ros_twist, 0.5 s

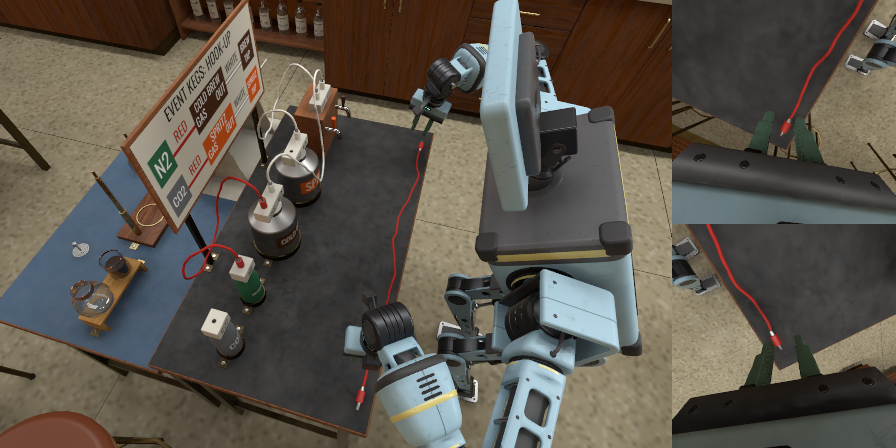R 382 -387 108, 15 -4 -99, 97 -20 16, 29. L 381 360 109, 15 2 -99, -97 -19 -15, 29. Base. Camera 365 616 988, 16 -54 -83, -96 -28 0

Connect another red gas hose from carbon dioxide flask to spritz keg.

right_twist: {linear: {x: -0.032, y: -0.014, z: -0.084}, angular: {x: -0.40, y: 0.32, z: 0.33}}
right_gripper: {position: 0.029}
left_twist: {linear: {x: -0.031, y: 0.067, z: -0.083}, angular: {x: 0.42, y: 0.30, z: -0.29}}
left_gripper: {position: 0.029}
cmd_vel: {linear: {x: 0.000, y: 0.000}, angular: {z: 0.000}}
